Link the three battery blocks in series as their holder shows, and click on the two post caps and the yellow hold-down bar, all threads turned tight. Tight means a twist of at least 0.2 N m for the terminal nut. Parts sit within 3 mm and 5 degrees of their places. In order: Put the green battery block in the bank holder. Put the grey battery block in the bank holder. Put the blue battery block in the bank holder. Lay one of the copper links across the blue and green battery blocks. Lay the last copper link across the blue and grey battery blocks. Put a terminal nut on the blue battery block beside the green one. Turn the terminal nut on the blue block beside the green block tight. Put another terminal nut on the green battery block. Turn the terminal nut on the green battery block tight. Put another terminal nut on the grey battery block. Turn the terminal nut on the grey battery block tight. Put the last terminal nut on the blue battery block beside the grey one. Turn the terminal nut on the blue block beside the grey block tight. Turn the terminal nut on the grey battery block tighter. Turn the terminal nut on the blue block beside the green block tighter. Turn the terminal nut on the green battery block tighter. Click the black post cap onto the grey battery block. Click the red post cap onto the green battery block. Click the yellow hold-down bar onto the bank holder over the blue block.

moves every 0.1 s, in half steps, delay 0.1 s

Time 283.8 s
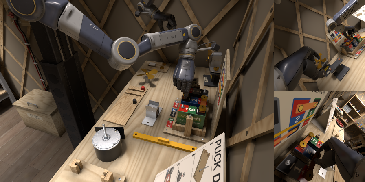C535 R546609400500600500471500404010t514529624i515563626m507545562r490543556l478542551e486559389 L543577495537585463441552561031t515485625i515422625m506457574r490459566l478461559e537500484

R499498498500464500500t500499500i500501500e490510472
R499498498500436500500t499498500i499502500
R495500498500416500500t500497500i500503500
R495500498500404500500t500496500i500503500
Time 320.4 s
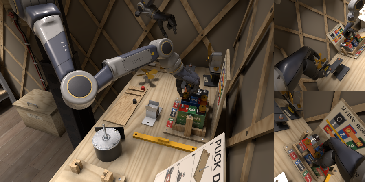C535 R547610400500600500600500496009t515529624i516563625m507543572r490540564l479540557e459568353 L543577495537585463441552561031t515485625i515422625m506457574r490459566l478461559e538500484

R496498501500590500500m500500497r500500497l501501498
R497498499500602500500t505511498m500500497r500500497l501501498e558500571
R499498503500606500500m500500497r500500497l500500498
R499498503500608500500t508511498m500500497r500500497l500500498
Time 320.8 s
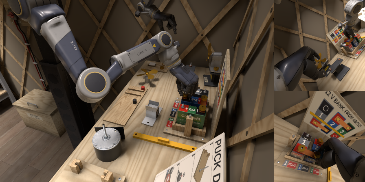C535 R546610399500600501574500433007t510530624i515561625m507543569r490540561l479540555e470569367 L543577495537585463441552561031t515485625i515422625m506457574r490459566l478461559e538500484

R500498506500608500500e568470587
R503498508500606500500t512511497i501493497m500500497r500501497l500501498
R506496506500592500500
R506496504500572500500
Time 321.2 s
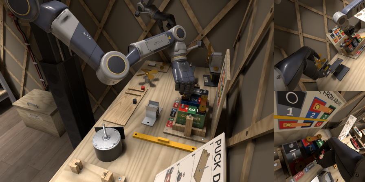C535 R545610400500600500503500400005t508532623i516561624m507543565r490541558l479541552e482563384 L542577495537585463441552561031t515485625i515422625m506457574r490459566l478461559e537500484

R505496502499540498500t514510498m500501498r499501499l500501499
R506496500501514497500
hold
Ri501491498m500501500r500502499
